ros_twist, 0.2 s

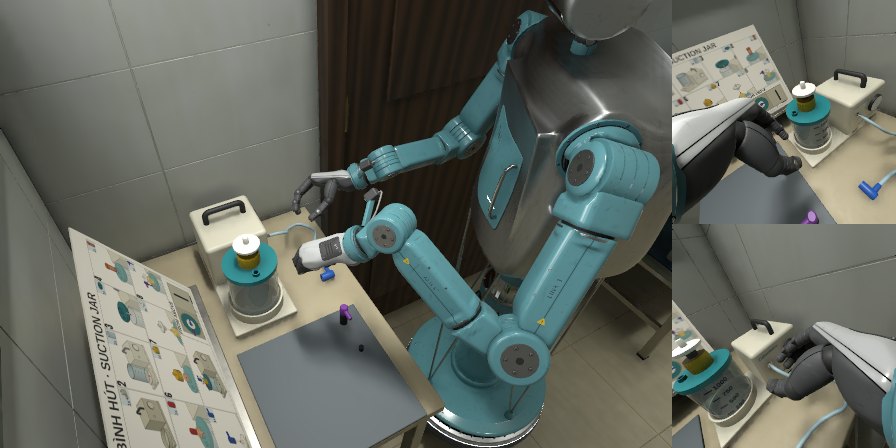R 542 -2 921, 47 73 -50, 84 -54 0, 30, tips 15 24 124, 21 70 125, 4 70 126. L 498 205 974, 17 -38 -91, -94 -33 -4, 20, tips 15 -23 125, 15 -72 126, 6 -44 74. Base. Camera 419 806 1687, 4 -71 -70, -100 -7 1

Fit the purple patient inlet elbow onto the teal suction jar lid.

right_twist: {linear: {x: 0.000, y: 0.000, z: 0.000}, angular: {x: 0.00, y: 0.00, z: 0.00}}
right_gripper: {position: 0.031}
right_thumb: {thumb_x: 0.000, thumb_y: 0.000, thumb_z: 0.000}
right_index: {index_x: 0.000, index_y: 0.000, index_z: 0.000}
right_middle: {middle_x: 0.000, middle_y: 0.000, middle_z: 0.000}
left_twist: {linear: {x: -0.129, y: 0.040, z: -0.185}, angular: {x: -0.60, y: -0.21, z: 0.34}}
left_gripper: {position: 0.020}
left_thumb: {thumb_x: 0.000, thumb_y: 0.000, thumb_z: 0.000}
left_index: {index_x: 0.000, index_y: 0.000, index_z: 0.000}
left_middle: {middle_x: 0.000, middle_y: 0.000, middle_z: 0.000}
cmd_vel: {linear: {x: 0.000, y: 0.000}, angular: {z: 0.00}}
